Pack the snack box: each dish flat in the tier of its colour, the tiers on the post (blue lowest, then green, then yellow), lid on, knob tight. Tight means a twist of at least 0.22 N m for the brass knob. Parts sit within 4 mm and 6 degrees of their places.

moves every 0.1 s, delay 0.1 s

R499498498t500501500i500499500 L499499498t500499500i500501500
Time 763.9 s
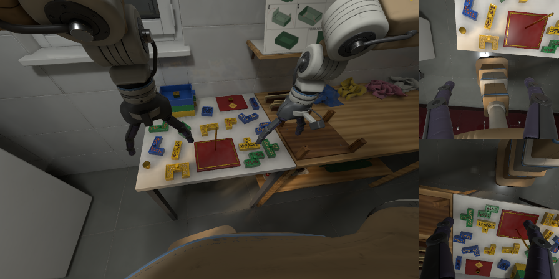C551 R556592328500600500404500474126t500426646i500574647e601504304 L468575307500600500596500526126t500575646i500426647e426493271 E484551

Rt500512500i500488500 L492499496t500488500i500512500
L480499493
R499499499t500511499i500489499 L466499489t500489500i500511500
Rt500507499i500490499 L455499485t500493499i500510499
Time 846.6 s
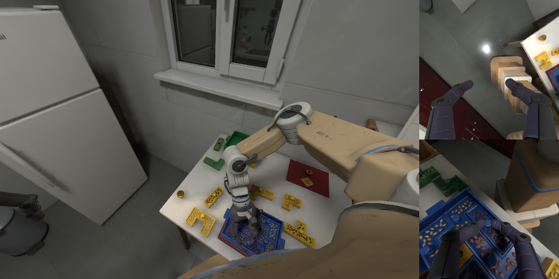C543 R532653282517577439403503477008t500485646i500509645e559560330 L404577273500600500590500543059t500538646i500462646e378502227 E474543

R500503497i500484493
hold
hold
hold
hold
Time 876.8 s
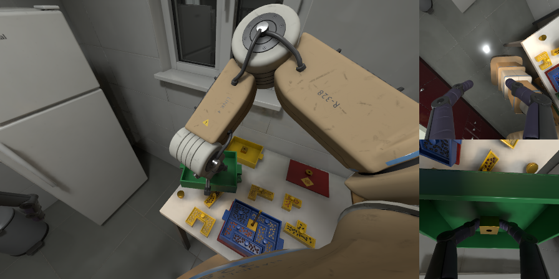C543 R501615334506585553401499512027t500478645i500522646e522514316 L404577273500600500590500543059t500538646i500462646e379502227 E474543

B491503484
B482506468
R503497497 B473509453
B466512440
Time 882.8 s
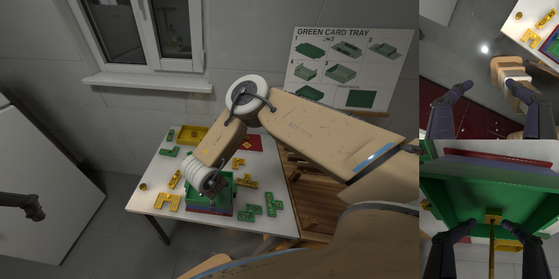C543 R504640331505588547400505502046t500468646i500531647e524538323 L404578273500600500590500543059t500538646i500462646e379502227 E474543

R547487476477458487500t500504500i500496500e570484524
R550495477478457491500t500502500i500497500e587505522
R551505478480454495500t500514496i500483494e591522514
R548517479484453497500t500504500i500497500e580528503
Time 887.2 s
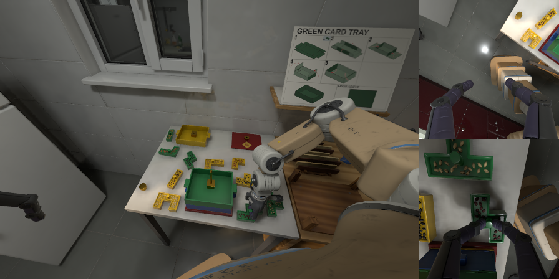C543 R542658311500600500487500401008t500487645i500512646e582556328 L404577273500600500590500543059t500538646i500462646e378502227 E474543

R498461500e502475504
R494455501499499501500e501468504
R490452502498497502500e500466502
R480455504497495502500
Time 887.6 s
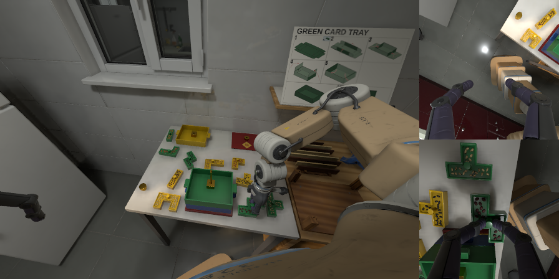C543 R540640312498600500488499401008t500487645i500512646e584542329 L404577273500600500590500543059t500538646i500462646e378502227 E474543

R470464507497495503500
R460475509
R453486510500499501500
R450495509502501500500
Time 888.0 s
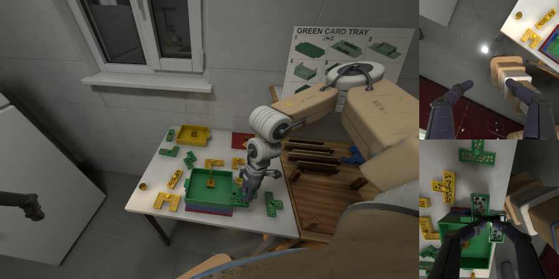C543 R529628315495600497493496400008t500487645i500512646e577535331 L404577273500600500590500543059t500538646i500462646e378502227 E474543

R450499509503503499500
R450502510503504499500
R452504511502504499500e449501495
R457508512501503499500
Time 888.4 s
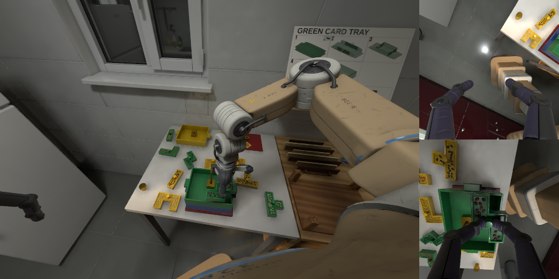C543 R508627319497600499490499401008t500487645i500512646e556534333 L404577273500600500590500543059t500538646i500462646e379501227 E474543

R464511513501501499500
R477514509
R490514505501500500500
R499508502
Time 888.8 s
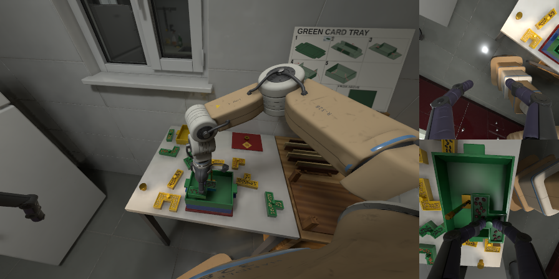C543 R492632325500600500487500401008t500487645i500512646e540537330 L404577273500600500590500543059t500538646i500462646e379502227 E474543

R502502500
hold
hold
hold
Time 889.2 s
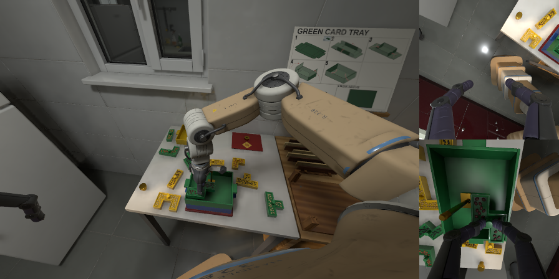C543 R492635325500600501487500401008t500487645i500512646e539539329 L404577273500600500590500543059t500538646i500462646e378502227 E474543

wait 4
R500501497499500500500
R498504494
R499506495
R500507497
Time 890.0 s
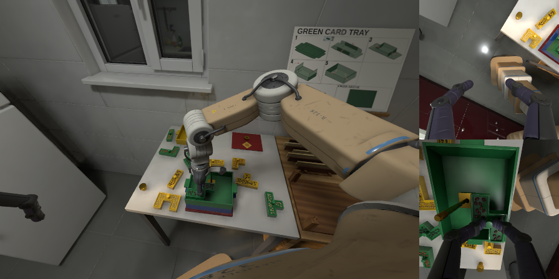C543 R491636324500600500487500401008t500487645i500512646e538540329 L404577273500600500590500543059t500538646i500462646e378502227 E474543

R501510499
R501512499
R501511499
R501508499
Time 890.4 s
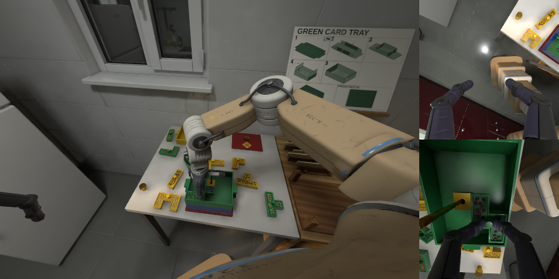C543 R491641324500600500487500401008t500487645i500512646e537543329 L404577273500600500590500543059t500538646i500462646e379502227 E474543

hold
R501500499
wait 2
Rt500507497i500489496
Rt500501500i500499500
Rt500498500i500502500
Rt500496500i500504500
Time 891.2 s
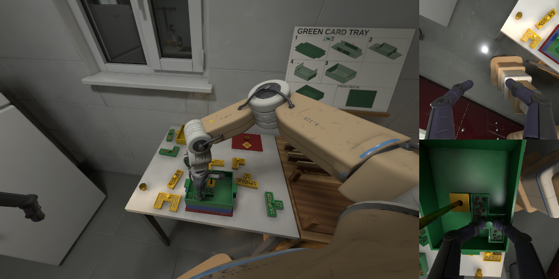C543 R491643324500600500487500401010t500486646i500513646e537545328 L404577273500600500590500543059t500538646i500462646e379502227 E474543

hold
R501499499
Ri500504500
Ri500505500
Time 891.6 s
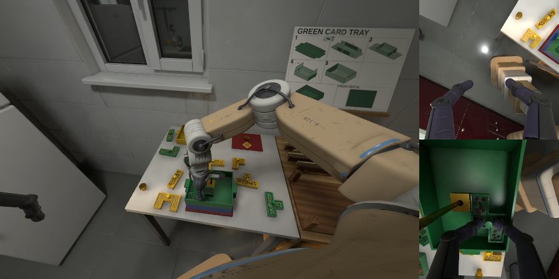C543 R491643324500600500487500401015t500482646i500514646e537545328 L404577273500600500590500543059t500538646i500462646e379502227 E474543

R502495499
R504487498501498500500i500505501
R512480494504491498500
R525476489507481496500t500499500i500501501
R539480488507478495500
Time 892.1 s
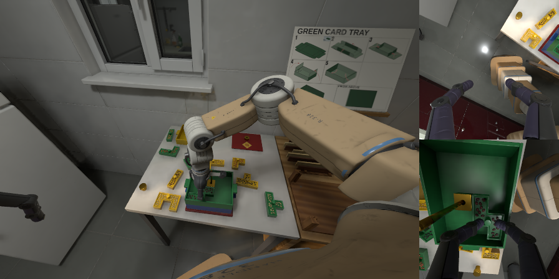C543 R493639323500600502493502400020t500482646i500519646e538542329 L404577273500600500590500543059t500538646i500462646e379502227 E474543

R550489489506482495500t500499500
R554499493503490497500e534494508
R556505496500497500500e546499508
R556509498498503502500
